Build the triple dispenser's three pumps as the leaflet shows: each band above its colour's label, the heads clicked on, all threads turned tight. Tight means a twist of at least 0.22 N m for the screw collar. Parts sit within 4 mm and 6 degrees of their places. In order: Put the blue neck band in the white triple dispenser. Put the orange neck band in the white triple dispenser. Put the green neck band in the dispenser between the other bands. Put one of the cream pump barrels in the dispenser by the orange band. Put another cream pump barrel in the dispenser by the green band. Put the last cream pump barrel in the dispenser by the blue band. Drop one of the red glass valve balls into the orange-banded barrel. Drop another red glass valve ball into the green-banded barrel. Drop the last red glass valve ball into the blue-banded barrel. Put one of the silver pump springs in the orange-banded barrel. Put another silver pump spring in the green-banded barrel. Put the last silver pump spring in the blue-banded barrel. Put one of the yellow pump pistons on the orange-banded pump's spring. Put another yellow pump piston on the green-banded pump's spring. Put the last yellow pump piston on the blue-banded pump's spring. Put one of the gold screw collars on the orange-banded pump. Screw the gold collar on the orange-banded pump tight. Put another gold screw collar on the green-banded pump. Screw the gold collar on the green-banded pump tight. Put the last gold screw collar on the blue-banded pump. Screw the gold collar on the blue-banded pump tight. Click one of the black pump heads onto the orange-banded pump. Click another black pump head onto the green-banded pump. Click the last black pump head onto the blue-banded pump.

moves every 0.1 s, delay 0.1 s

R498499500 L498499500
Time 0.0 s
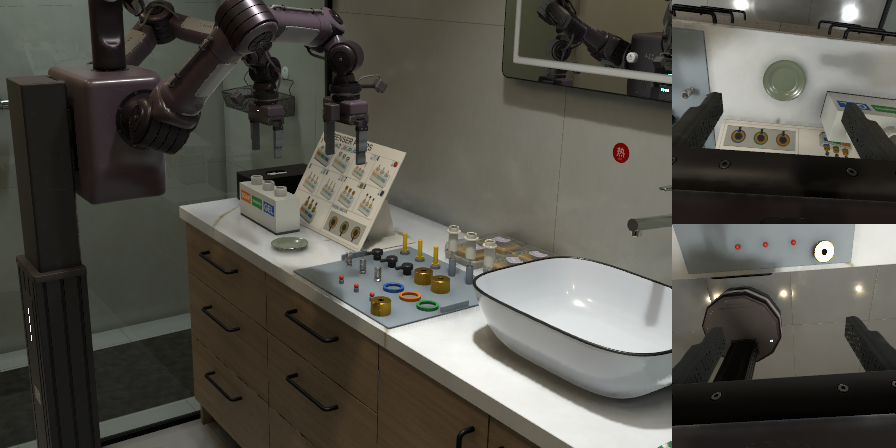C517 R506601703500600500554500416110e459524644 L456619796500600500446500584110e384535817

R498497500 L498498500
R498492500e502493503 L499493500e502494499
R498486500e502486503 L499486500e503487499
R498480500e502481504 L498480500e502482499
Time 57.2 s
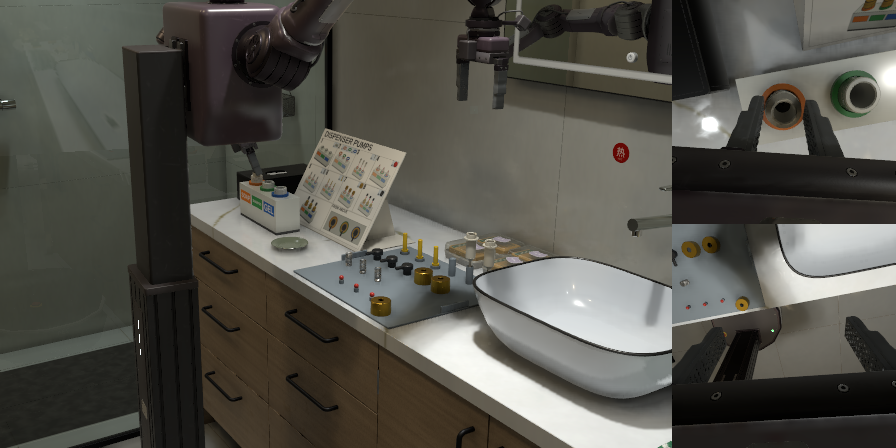C517 R572565665500600500543500410110e517489612 L442650882533594509526500404042e395543814

L519485478500501499500
L528492469
L534496463500501500500
L537497460501502499500
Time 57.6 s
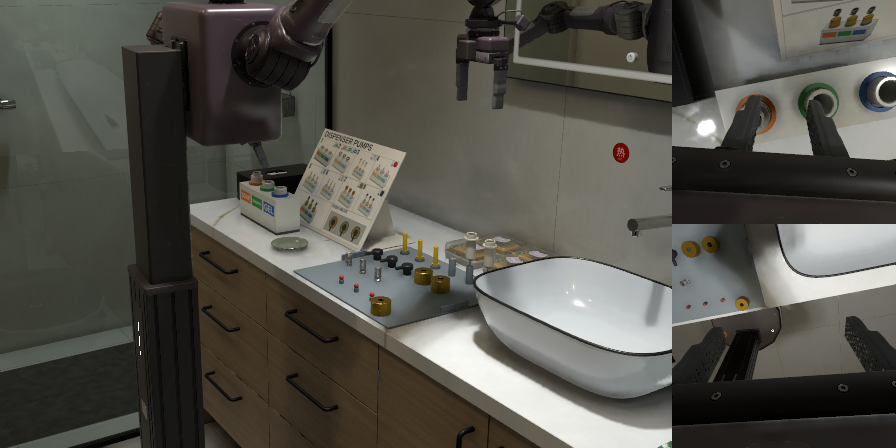C517 R571565665500600500543500410110e518489612 L452645872534594509526500403042e390541811

L537498459
L537498460500501499500
L536498460
L536498459500502499500
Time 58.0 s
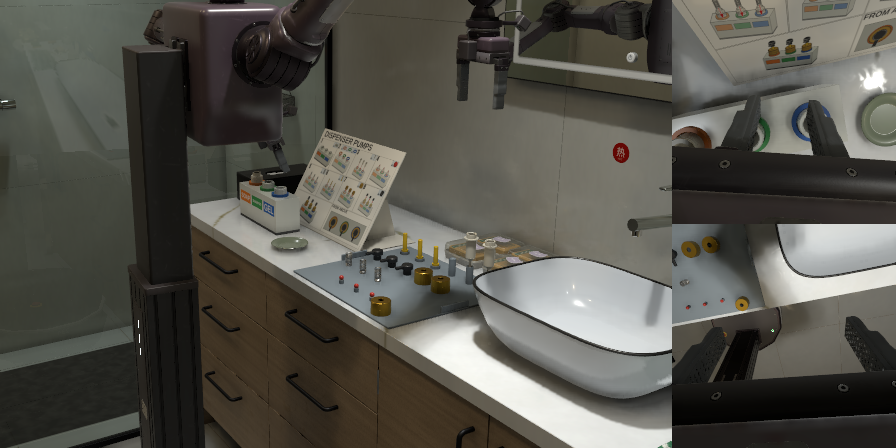C517 R572565665500600500543500410110e518489612 L466644856535593509524500403042e390540811

L537498460
L537498460500501499500
L537498459500501499500
L536498460500502499500
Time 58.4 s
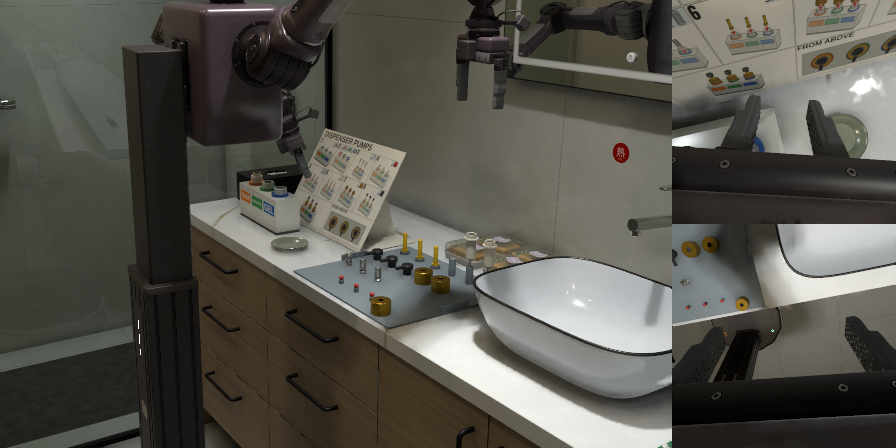C517 R571565665500600500543500410110e518489612 L483644839536593508522500402042e394542813

L536498460
L537498460500501499500e531508510
L537498460500501499500
L537497461500502499500
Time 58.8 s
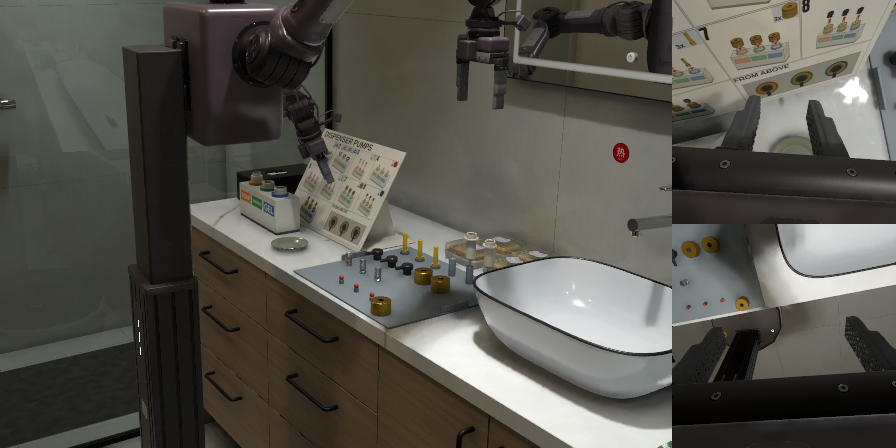C517 R571565665500600500543500410110e518488612 L501643819537592507520500402042e409547818

L535499459
L536498460500501500500
L537498460501501499500
L536498460501502499500e546509498
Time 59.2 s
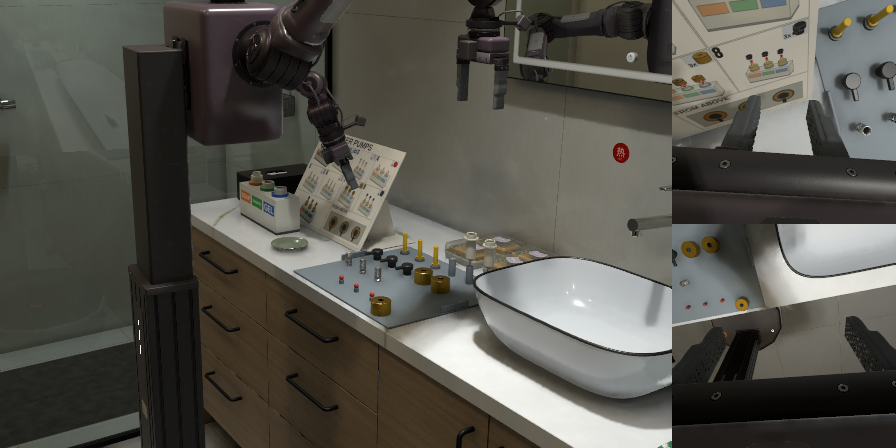C517 R572565665500600500543500410110e517488612 L518643801538592507518500402042e427552819

L536498460e550507494
L537497460500501499500
L536498460500501499500
L535498461500501499500
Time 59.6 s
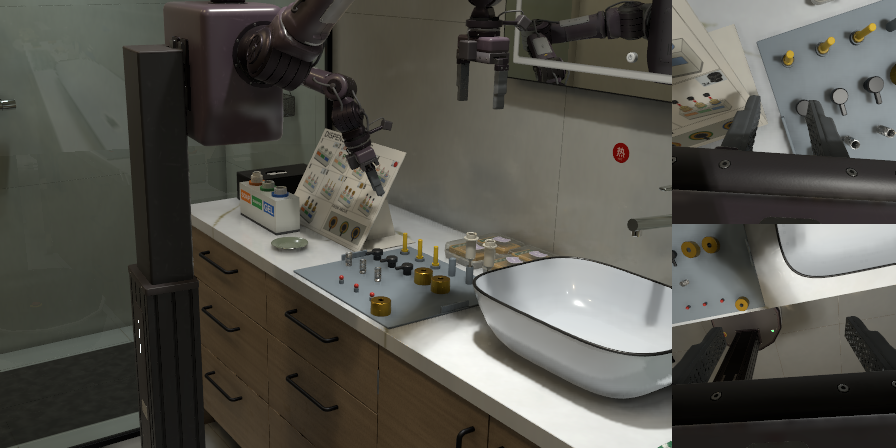C517 R572565665500600500543500410110e517488612 L534642783539592506516500401042e447556815

L536498460500502499500
L536498460
L535498461500501499500
L535498461500501499500
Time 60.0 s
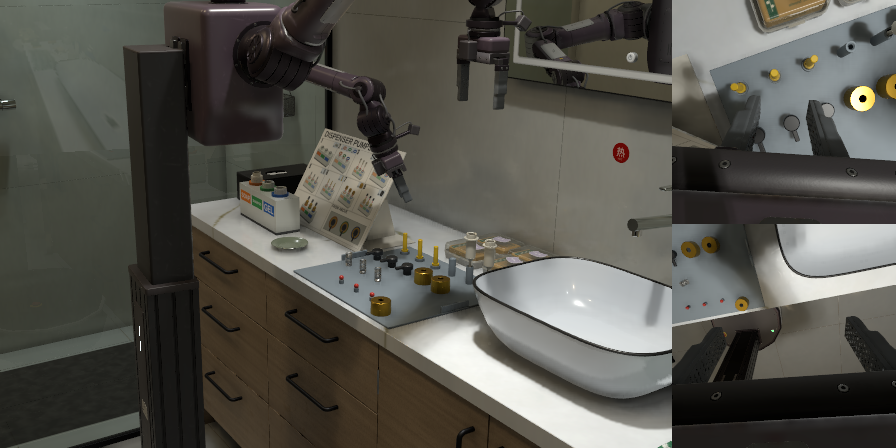C517 R572565665500600500543500410110e517488612 L548642768540592505514500401042e462559807

L536500461500502499500
L536501461
L535503461500501499500
L534506462500501499500
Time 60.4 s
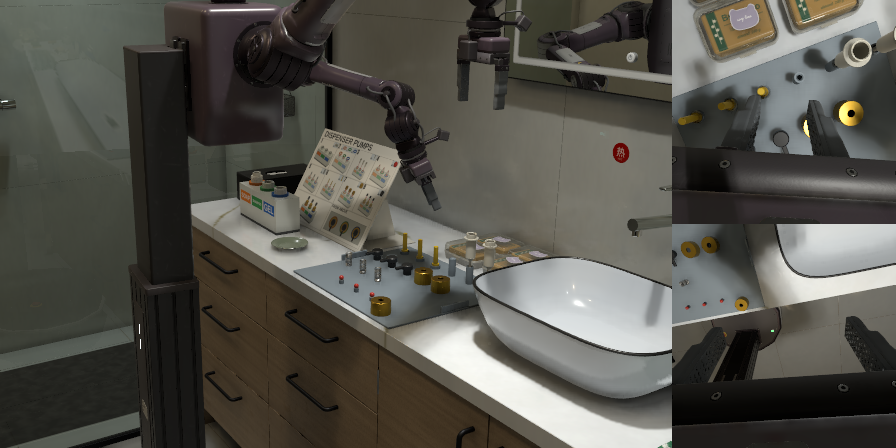C517 R572566664500600500543500410110e517488611 L567642748541591505511500401042e483561788

L531507466500501499500
L524506474500501499500
L516504483500501498500
L506501492
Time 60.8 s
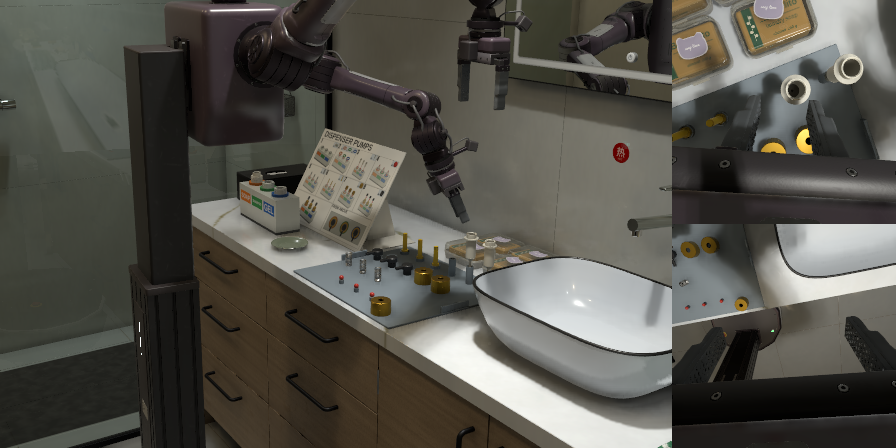C517 R572566664500600500543500410110e517488611 L580646734541591504510500401042e491563772

L500499499
hold
hold
hold
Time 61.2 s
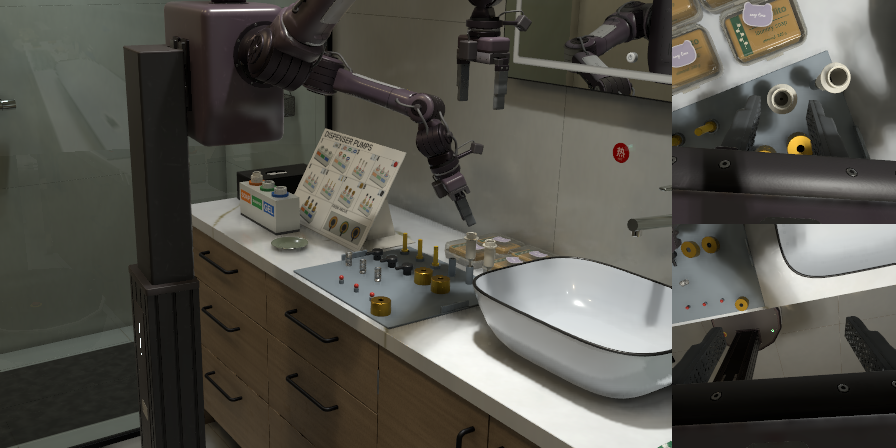C517 R572565664500600500543500410110e517488612 L581646733542590504510500400042e491563772

hold
L498499501
hold
L497499501
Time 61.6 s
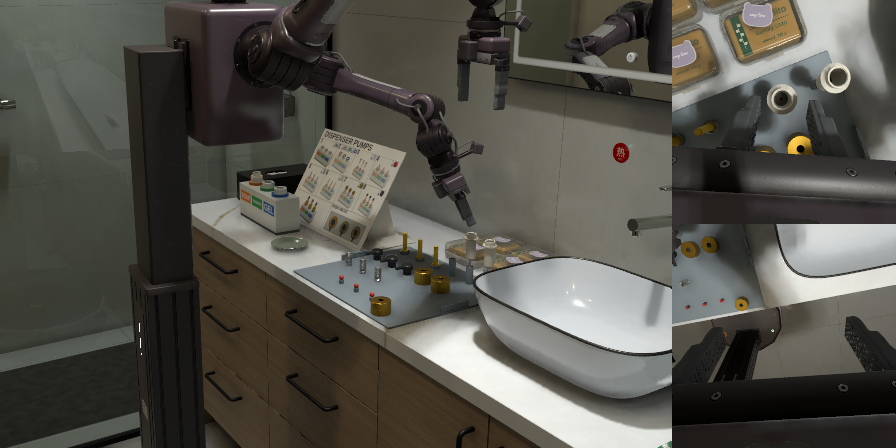C517 R572566664500600500543500410110e517488611 L581646733542590504510500400042e491563772

hold
hold
hold
L503506501
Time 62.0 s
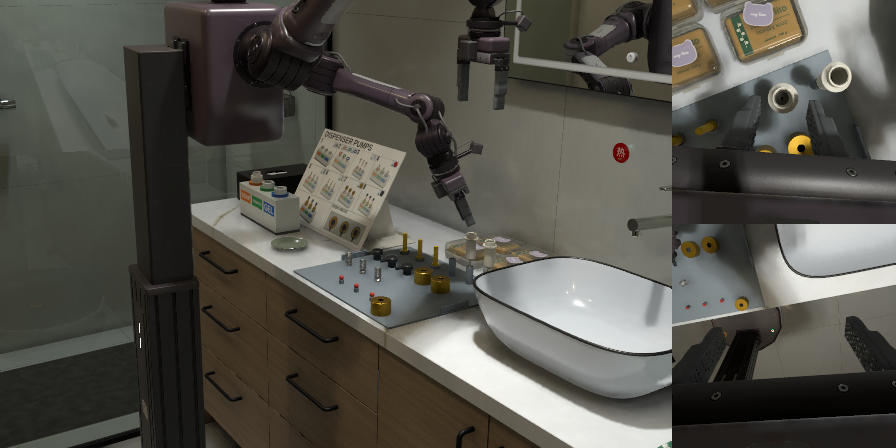C517 R572566664500600500543500410110e517488611 L581646733543590504510500400042e491563772

L508513502
L506515501
L502514500500500500477
L499510501
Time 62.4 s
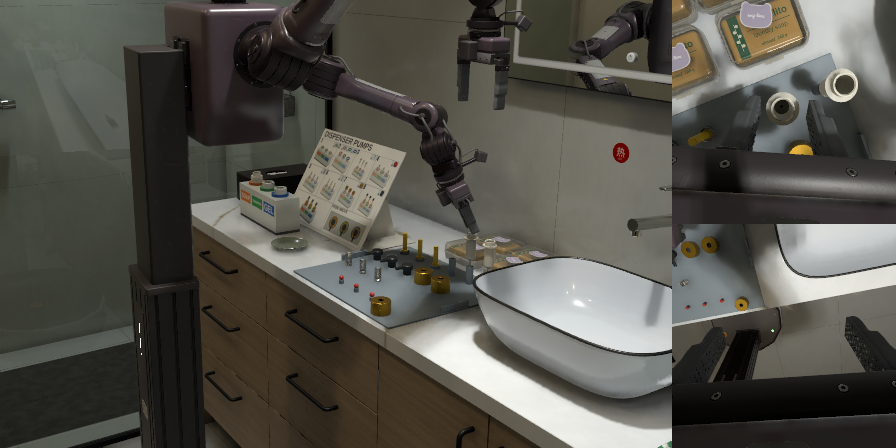C517 R572566664500600500543500410110e517488612 L584653733542591504510500400042e492565767

L498506501
L497503501
hold
hold
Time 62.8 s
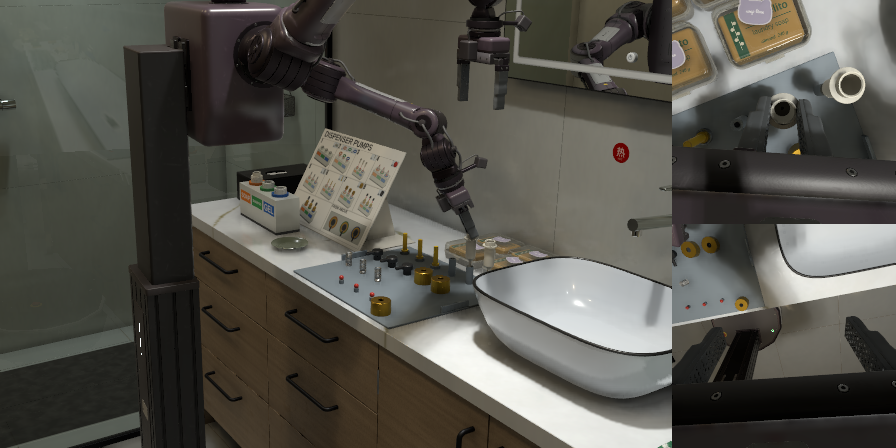C517 R572565664500600500543500410110e517488612 L584655733542590504510500400023e492566766

hold
L499499500500500500495
hold
hold
hold
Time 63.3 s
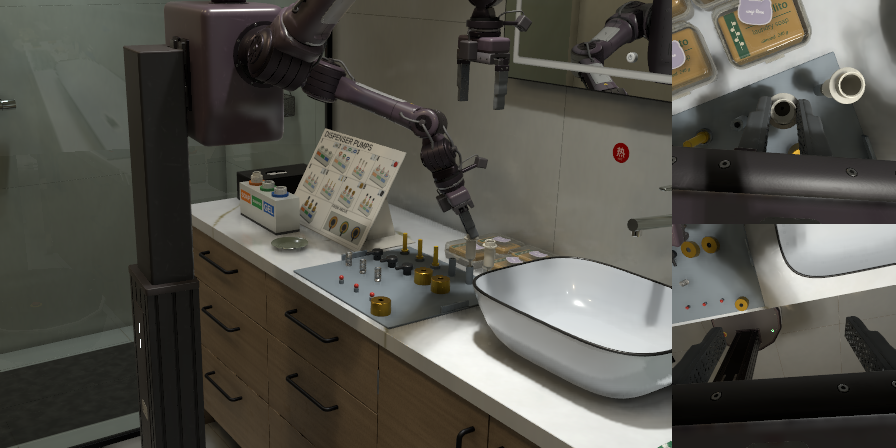C517 R572566664500600500543500410110e517488612 L584655733542591504510500400023e492566766

hold
hold
L497499501
hold
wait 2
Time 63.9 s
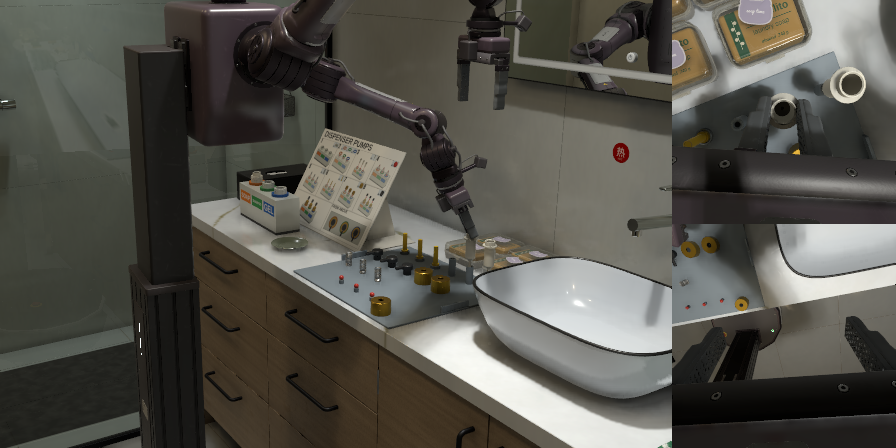C517 R572566664500600500543500410110e517488612 L584655733542590504510500400023e492566767

L498489501
L498478501
L498470501
L497468501
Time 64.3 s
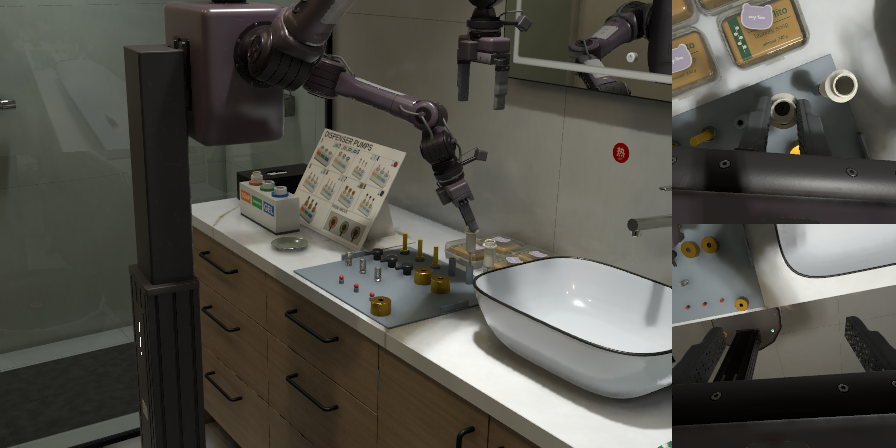C517 R572566664500600500543500410110e517488611 L584647733542590504510500400023e492563770

L493469505
L487473512
L476482523
L466491533500499500500e479494539
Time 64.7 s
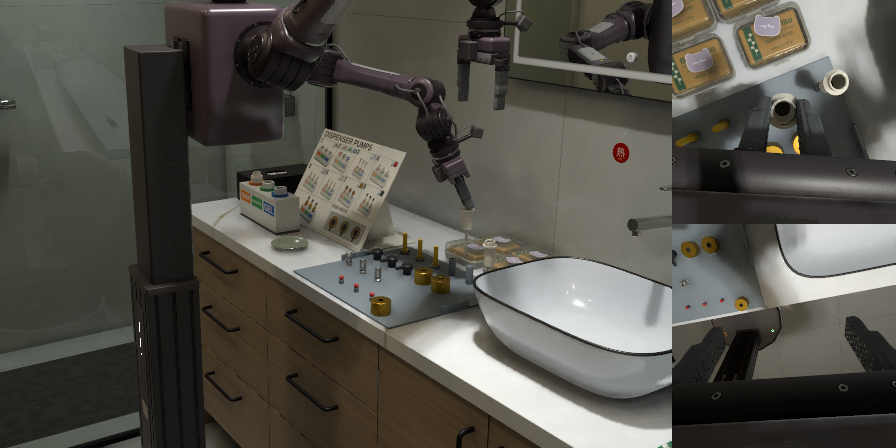C517 R572566664500600500543500410110e517488611 L578636739542590504510500400023e489558780

L461494537
L460494538
L461494537500499501500
L461494537
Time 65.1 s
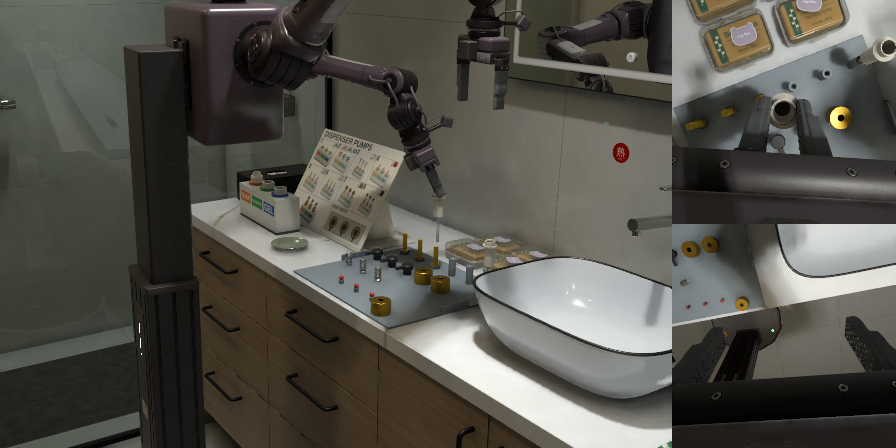C517 R572565665500600500543500410110e517488611 L563634754543590505511500401023e479557795

L461494537500499500500
L461495537
L461495538
L460494538
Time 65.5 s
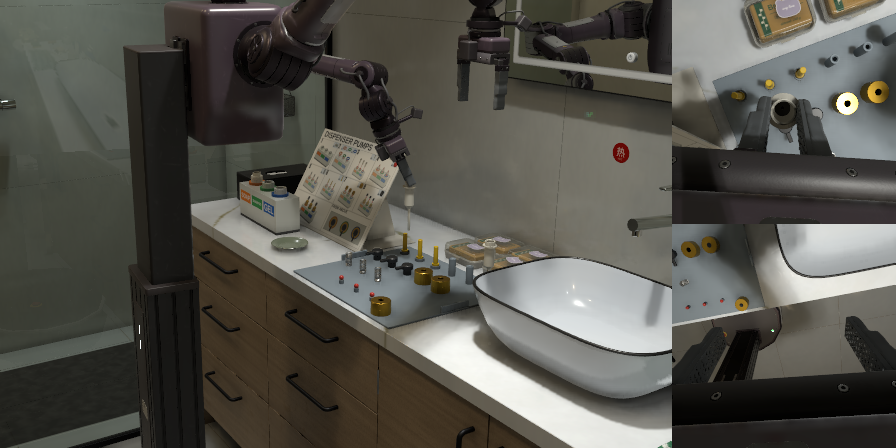C517 R572566664500600500543500410110e517488611 L545631772543590505512500401023e455554812

L460494537500499500500
L461494537
L462494537500499501500
L461494537
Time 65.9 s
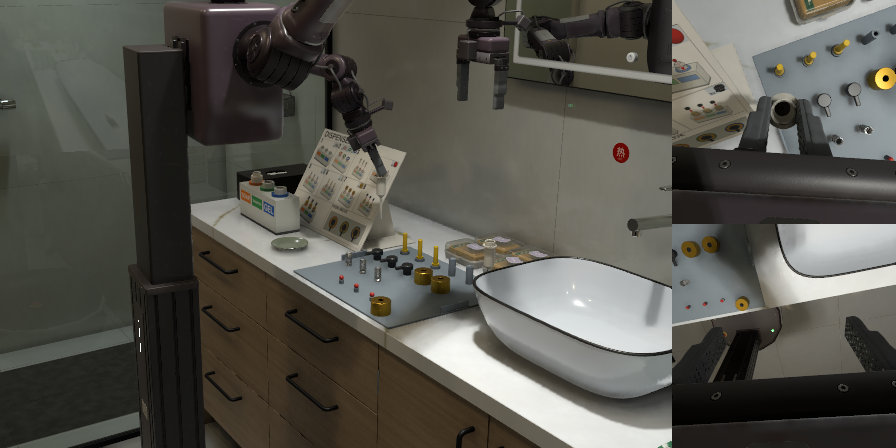C517 R571565665500600500543500410110e517488611 L528628789542591506513500401023e433550819

L461495536500499500500
L461495536
L461494537
L461494537500499500500
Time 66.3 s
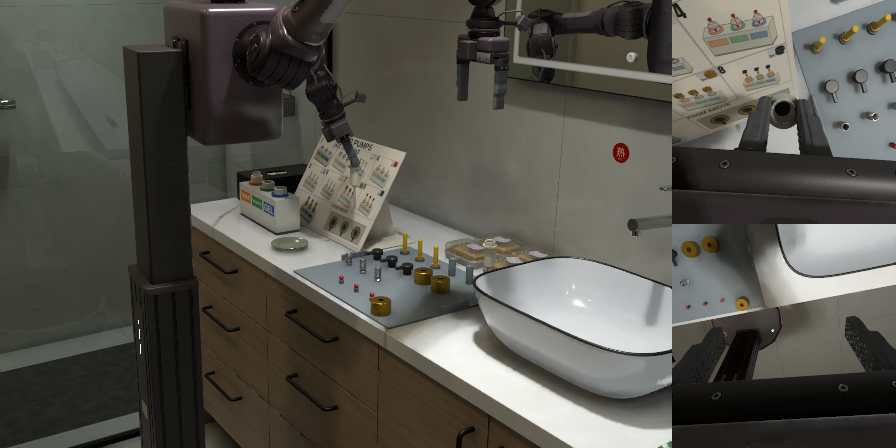C517 R571565665500600500543500410110e517488612 L511626806542590506514500401023e410546818

L462494537
L462494536
L462493536
L461494537500499500500
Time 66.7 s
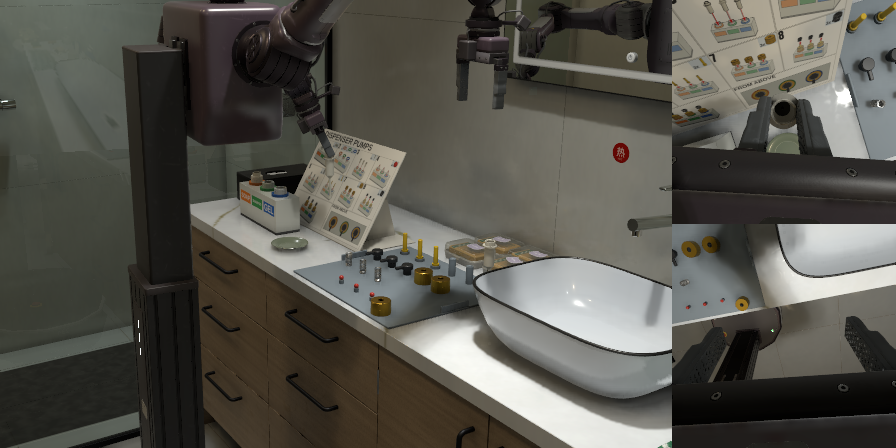C517 R571565665500600500543500410110e518488612 L496624821542590506515500401023e396542814

L461494537e475495487
L461494536500499500500e478499487
L461494536
L462495536
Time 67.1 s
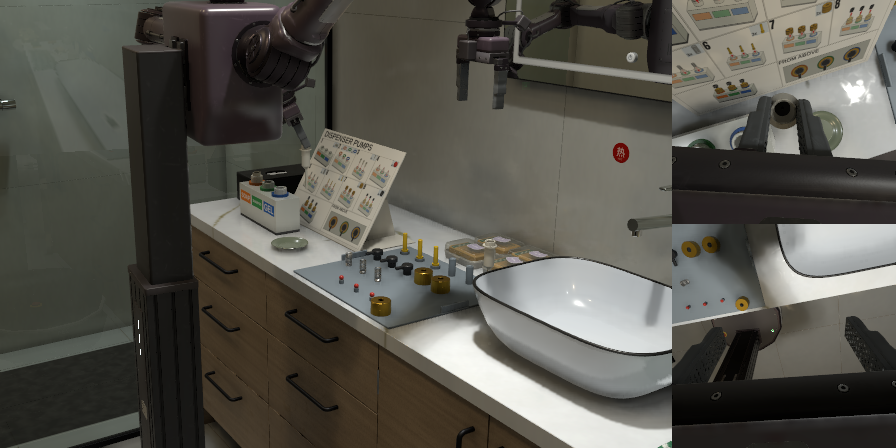C517 R571565665500600500543500410110e518488612 L479621838542590507516500401023e383539807

L462496536500499501500
L462496536
L462497535501499500500
L464498533501499500500
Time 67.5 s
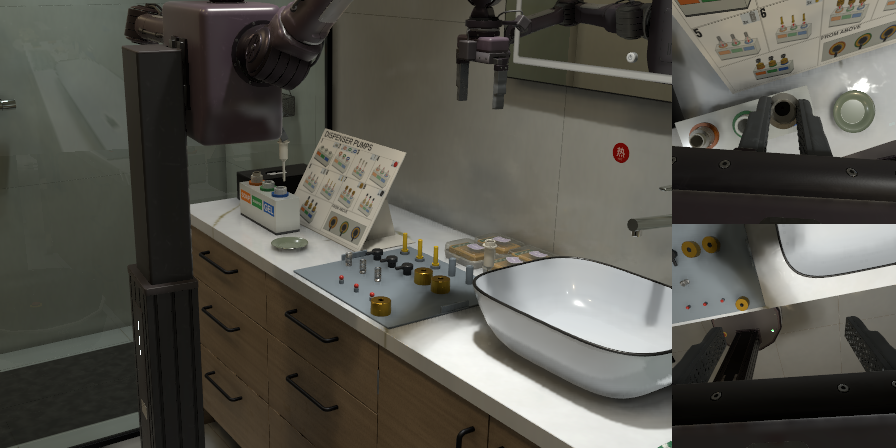C517 R571565665500600500543500410110e518488612 L460620857542590507517500402023e377536803

L472498525
L482498516
L491499507
hold
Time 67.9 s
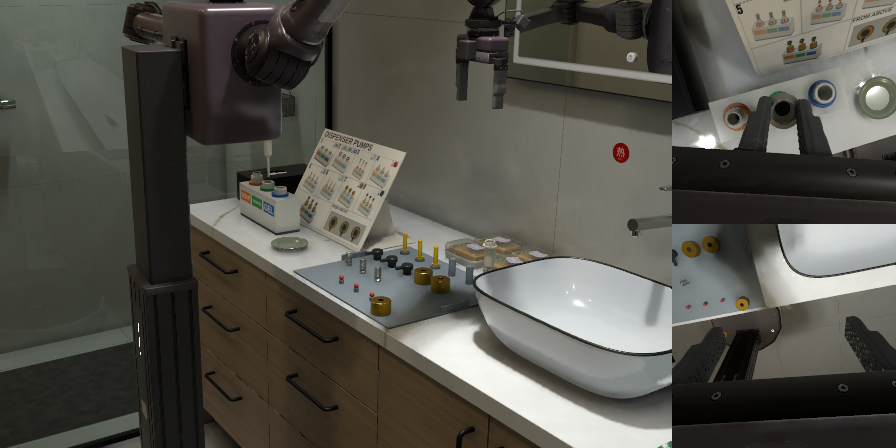C517 R571565665500600500543500410110e518488612 L451620866542591508518500402023e378535803

hold
hold
hold
L499499499
L500499498
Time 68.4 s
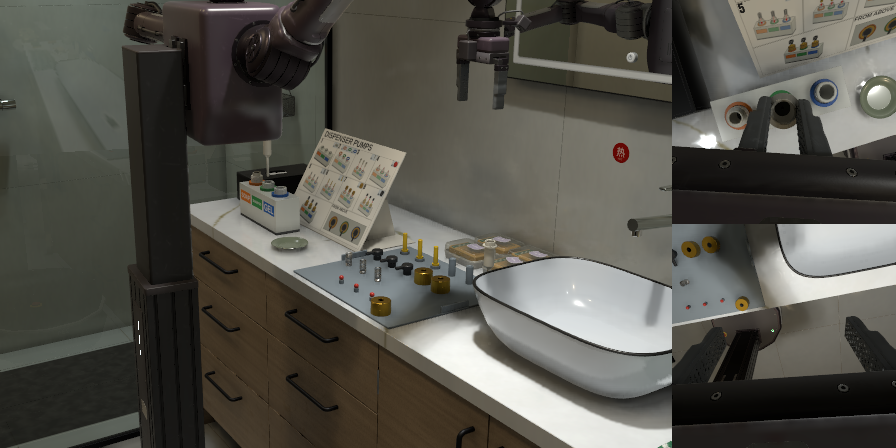C517 R571565665500600500543500410110e518488612 L451620865542591508518500402023e378535803

hold
hold
hold
L500509498
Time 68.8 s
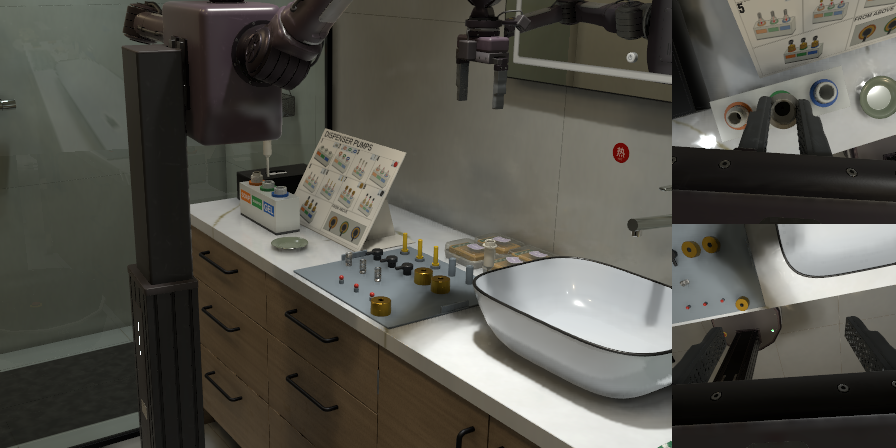C517 R571565665500600500543500410110e518488612 L452620865542591508518500402023e378535803

L500521498e506506505
L500529498e508506506
L500532499e508506507
L499530498e509506507
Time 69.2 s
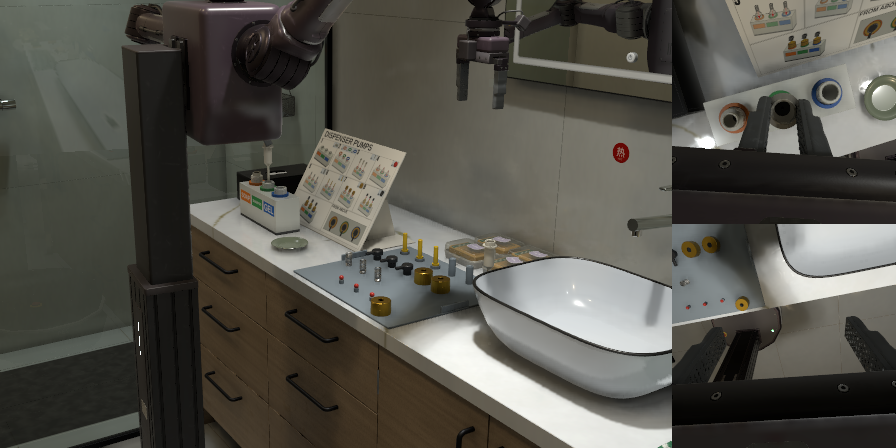C517 R571565665500600500543500410110e518489612 L452630865542591507518500402023e380538805

L499524498
L499516498
L499512498
L500512499
